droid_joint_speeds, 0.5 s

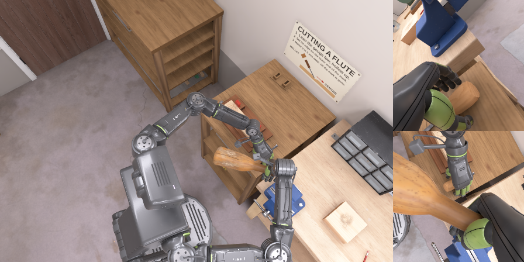R joints 89 23 -74 86 87 -93 22, 478 -47 1072, -37 -22 -90, 65 63 -42, 0, tips 13 52 118, 20 40 121, 5 35 118, -11 44 118, -27 47 108. L joints 78 30 -97 72 110 -44 -50, 558 81 874, 6 0 -100, -21 98 -1, 60, tips 15 -9 124, 21 -84 125, 4 -85 125, -12 -85 122, -27 -87 109. Torso joints 458. Base. Camera 107 -254 2278, 14 39 -91, 93 -37 -2

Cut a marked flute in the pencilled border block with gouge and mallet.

[0.00, 0.00, 0.00, 0.00, 0.00, 0.00, 0.00, 1.00, 0.000, 0.000, 0.000, 0.000, 0.000, 0.000, 0.000, 0.000, 0.000, 0.000, 0.000, 0.000, 0.000, 0.000, 0.000, 0.00, -0.01, 0.01, -0.02, 0.01, -0.01, -0.02, 0.49, 0.001, -0.010, 0.000, 0.000, 0.010, 0.000, 0.000, 0.012, -0.001, -0.002, 0.010, 0.000, 0.000, 0.010, 0.000, 0.000, 0.000, 0.000, 0.000]
